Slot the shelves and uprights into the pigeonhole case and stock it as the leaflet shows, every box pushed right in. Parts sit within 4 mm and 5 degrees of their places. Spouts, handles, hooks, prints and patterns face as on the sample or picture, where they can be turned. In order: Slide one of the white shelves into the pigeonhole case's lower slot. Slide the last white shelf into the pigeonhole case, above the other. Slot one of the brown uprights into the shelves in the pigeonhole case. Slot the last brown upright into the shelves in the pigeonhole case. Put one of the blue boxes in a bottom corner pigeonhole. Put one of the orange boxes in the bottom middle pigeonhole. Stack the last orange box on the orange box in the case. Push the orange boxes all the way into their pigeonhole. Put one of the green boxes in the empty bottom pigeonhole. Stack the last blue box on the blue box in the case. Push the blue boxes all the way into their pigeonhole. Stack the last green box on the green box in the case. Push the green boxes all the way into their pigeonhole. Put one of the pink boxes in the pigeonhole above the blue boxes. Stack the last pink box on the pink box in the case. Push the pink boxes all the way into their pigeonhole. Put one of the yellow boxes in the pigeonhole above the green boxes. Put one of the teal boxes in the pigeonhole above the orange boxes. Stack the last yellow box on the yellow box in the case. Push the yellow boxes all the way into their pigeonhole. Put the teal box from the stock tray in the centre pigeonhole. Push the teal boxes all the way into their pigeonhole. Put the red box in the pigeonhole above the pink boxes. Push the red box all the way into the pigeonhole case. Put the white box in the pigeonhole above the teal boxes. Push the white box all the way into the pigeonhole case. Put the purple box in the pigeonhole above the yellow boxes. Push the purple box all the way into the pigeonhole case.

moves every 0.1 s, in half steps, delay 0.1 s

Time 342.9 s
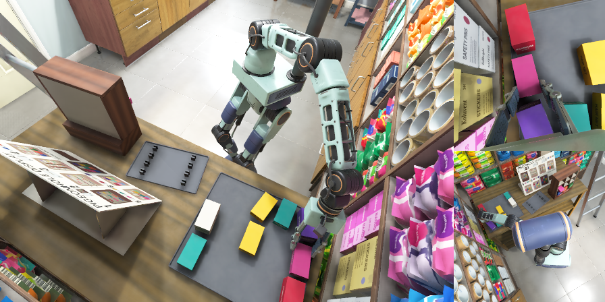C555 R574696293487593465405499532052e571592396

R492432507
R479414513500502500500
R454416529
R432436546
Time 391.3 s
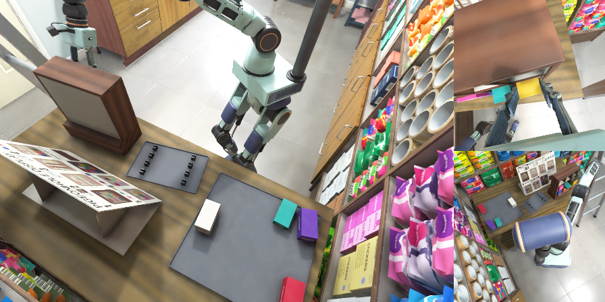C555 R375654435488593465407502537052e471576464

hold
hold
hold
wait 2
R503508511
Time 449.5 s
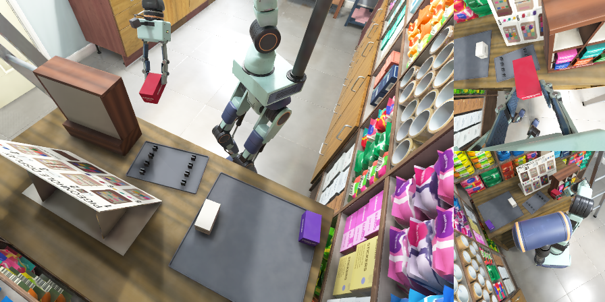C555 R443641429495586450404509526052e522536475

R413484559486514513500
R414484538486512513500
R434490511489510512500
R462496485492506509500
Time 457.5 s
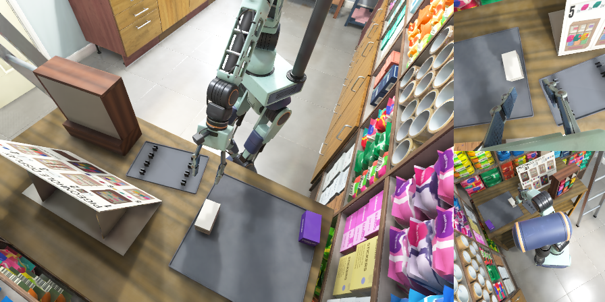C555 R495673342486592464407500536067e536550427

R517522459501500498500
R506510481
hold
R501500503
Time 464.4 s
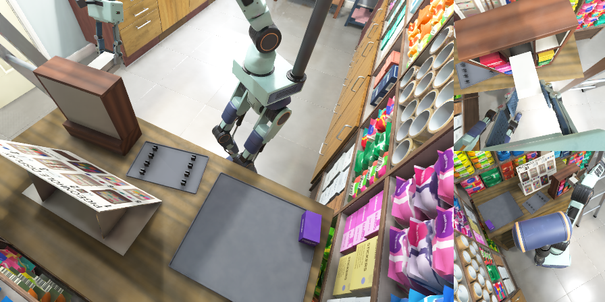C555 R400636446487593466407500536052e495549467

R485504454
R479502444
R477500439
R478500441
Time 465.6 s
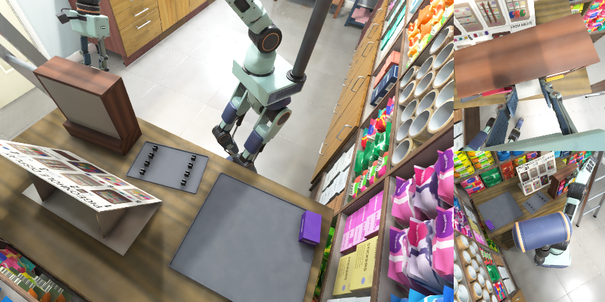C555 R393639427487593465407501536052e488557459

hold
hold
hold
hold
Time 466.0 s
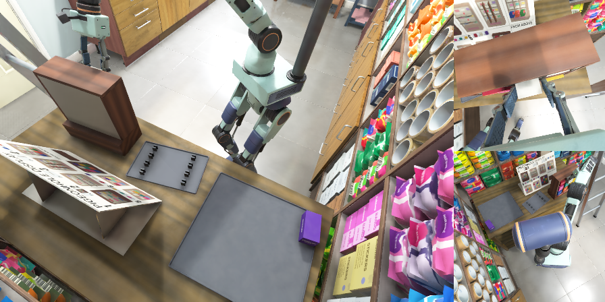C555 R393639427487593465407501536062e488557459

hold
R503502511
R507506520
R512508532
R515508538
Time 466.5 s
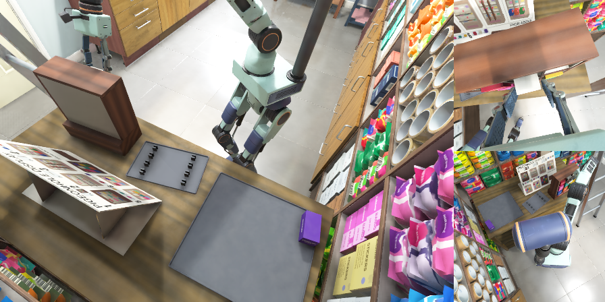C555 R394640430487593465407501536062e489556460

R512506532
R506504517
R502502504502500501500
hold
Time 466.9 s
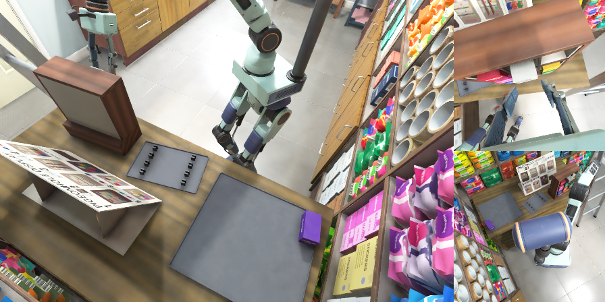C555 R396641435487593465407501536062e491554463

R500500500500500500500
R499500502500500500468
hold
hold
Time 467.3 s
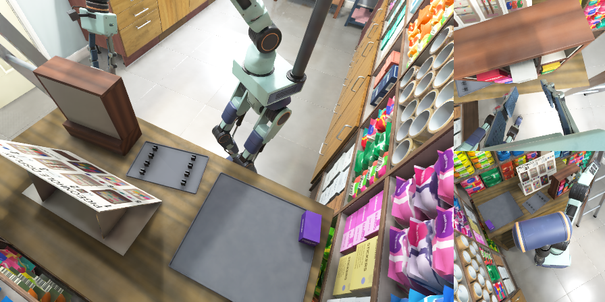C555 R396641435487593465407500536055e491553463

hold
hold
hold
R499500497
R495500488
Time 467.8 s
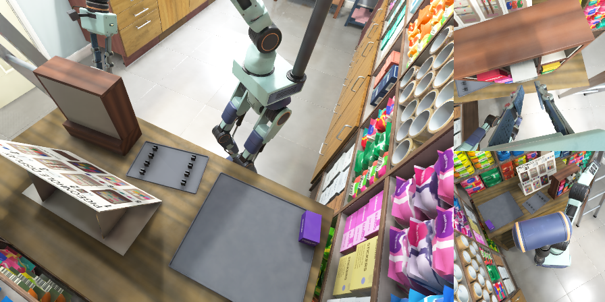C555 R396641435487593465407500537030e491553463

R491500479
R489502471
R488502468
R492500477
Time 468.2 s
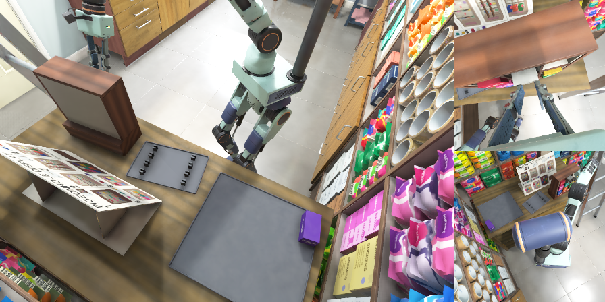C555 R394641430487593466407501537030e490555461

R495500488
hold
R499500497
hold
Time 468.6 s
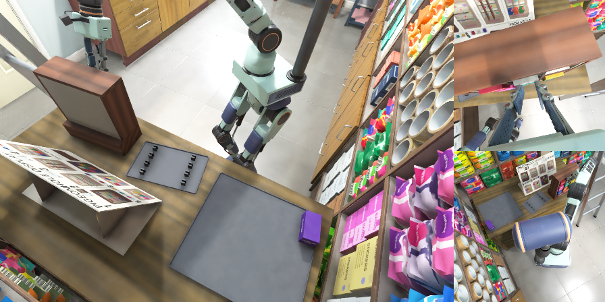C555 R393641428487593466407500537030e489556460

hold
hold
R506500517500500500537
R519498532502500501500
R550496529507502500500
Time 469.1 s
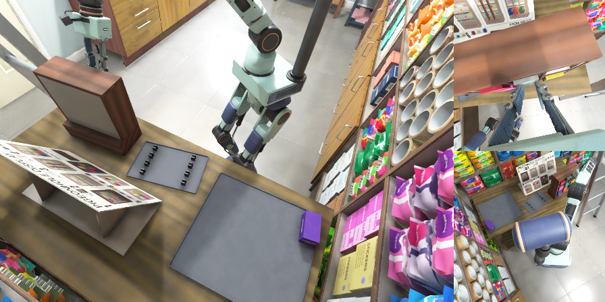C555 R394641429487593466407500536033e489556460

R581492512514506499500
R600490486518506501500
R605490470518506501500
R603494457517506498500
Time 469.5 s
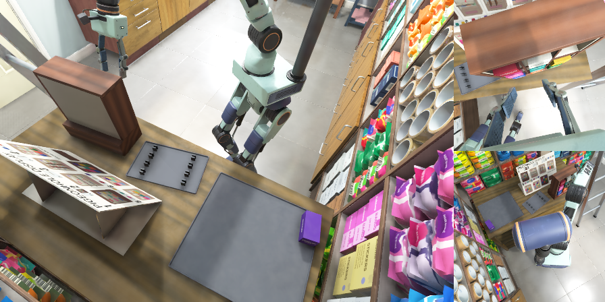C555 R409640431485595474408497539067e503546460

R600496451517504498500
R597496447514504499500
R600496446513504501500
R595498446512504500500
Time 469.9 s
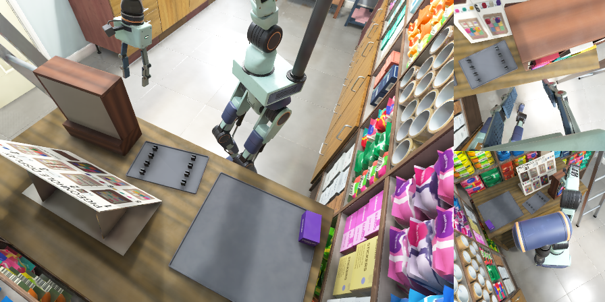C555 R431638421484598486410491542067e520539459

R596502445510504499500
R597504443510502499500
R596502445508502498500
R595504444506502497500
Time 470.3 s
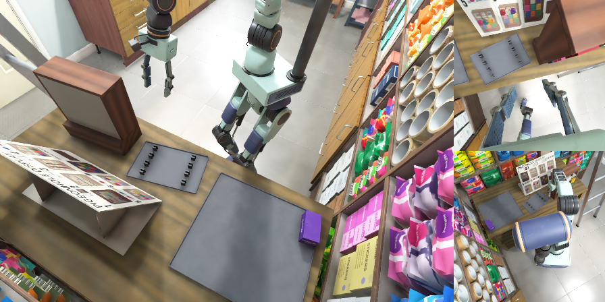C555 R452638409483598494411487543067e531536460

R595506444505502499500
R596506445504502500500
R596508445503502499500
R595510444
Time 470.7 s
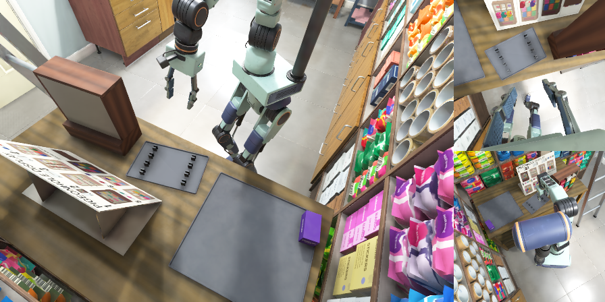C555 R473639397482598499412484544067e536535460

R595510444501500498500e521502480
R595512444e520504477
R596512442
R595514444497498501500
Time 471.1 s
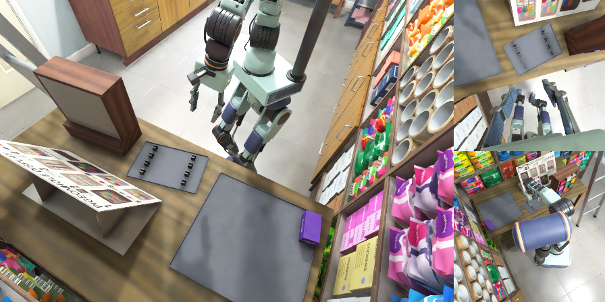C555 R493641384482598500412484544067e540535457

R594516445496498500500
R595518446496498500500
R595518444494498499500
R596520445492496498500
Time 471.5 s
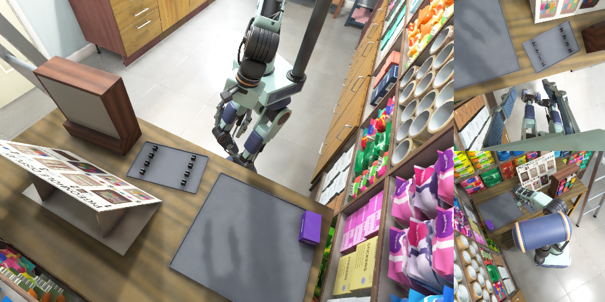C555 R514645372482598498412484544067e544537451

R596520445491496499500
R595522446491496499500
R594524445489496499500
R595528446487494499500
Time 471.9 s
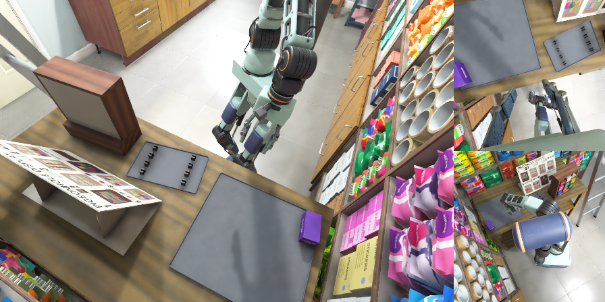C555 R534649360481598493411486542067e548539444

R595528446487494499500
R594530448487494499500
R593532447485494498500
R592536449484494500500
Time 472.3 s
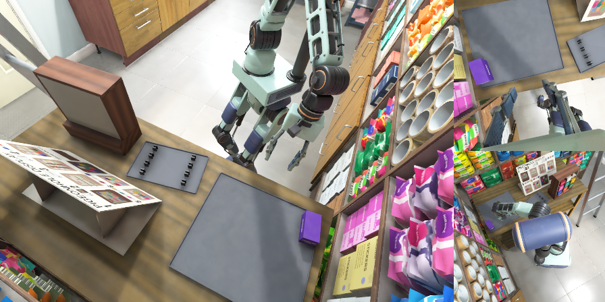C555 R555656348482597483409490540067e555543436

R589538449484494500500e552526470
R588544447482492499500
R585548447479492500500
R578554448478492499500
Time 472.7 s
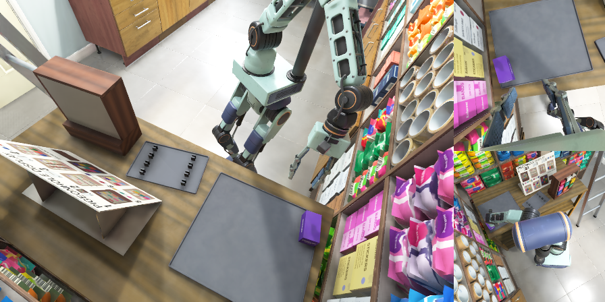C555 R575664337483594471407494537067e565550428

R567556451479492500500
R541548464484492500500
R518536476489494499500
R501518489494498499500
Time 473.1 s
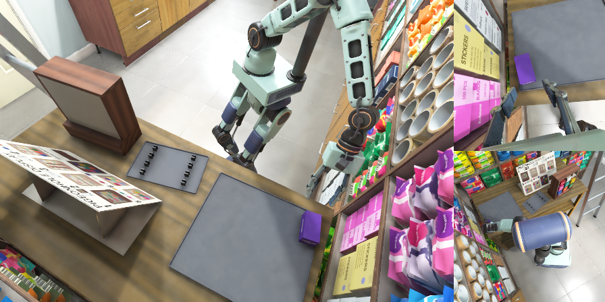C555 R589676327484589458405498532067e577558422

hold
hold
R500500500
hold
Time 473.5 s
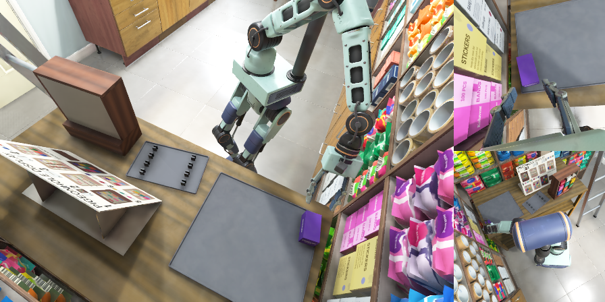C555 R589678325485588455405500531067e579560422

hold
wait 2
R493514492
R488530484
R488546477
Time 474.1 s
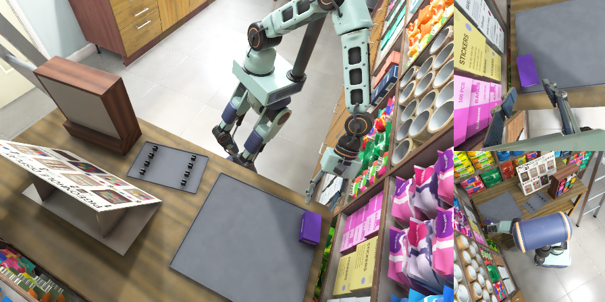C555 R588680324485588456405500531067e579561421

R488552472
R490552473
R493544475498498499500
R496528484
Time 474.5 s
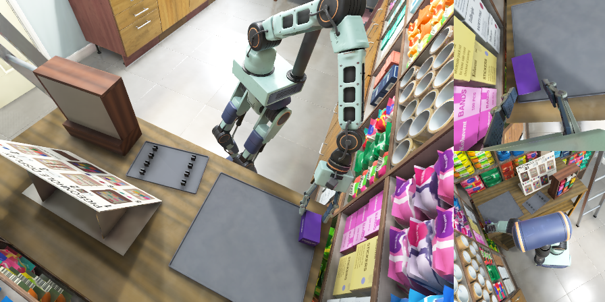C555 R586691319485588456405500531067e580568414

R497512494
hold
hold
hold
R500500500500500500483
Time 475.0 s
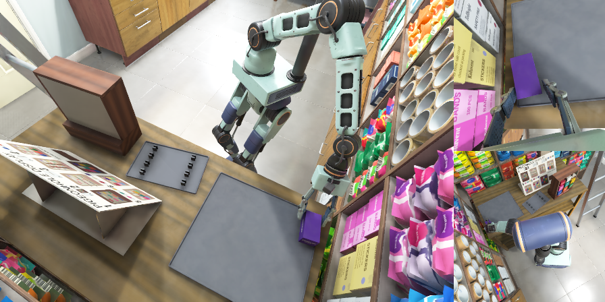C555 R586694317486588455405500530067e580571412

hold
hold
hold
hold
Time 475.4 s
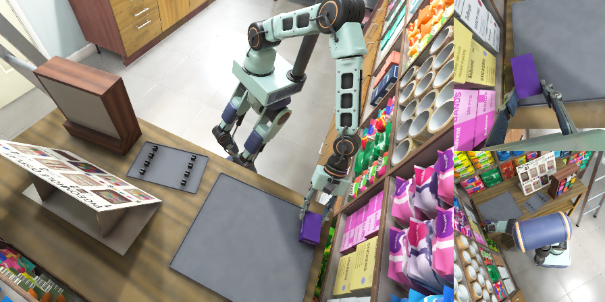C555 R586694317486588455405500530052e580571412

hold
R500482500500500500497
R499462502
R492436509504500498500
R480420523507500495500
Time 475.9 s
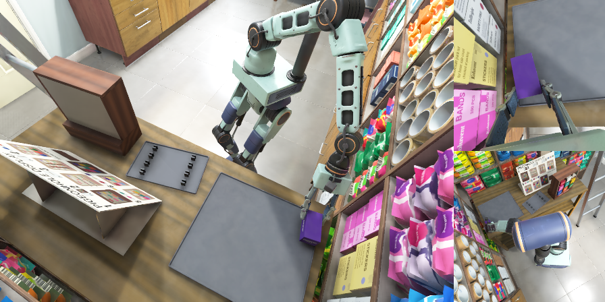C555 R586690318486588455405500530052e579569413

R455432546511498493500
R433454568516496488500
R420470579519496488500
R418474580517496487500
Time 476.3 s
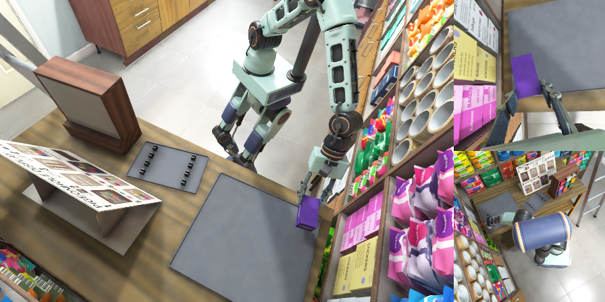C555 R577677327492592462404503529052e564556420

R419478581516496488500
R419478578517498491500
R415480576517498491500
R415480576515498490500
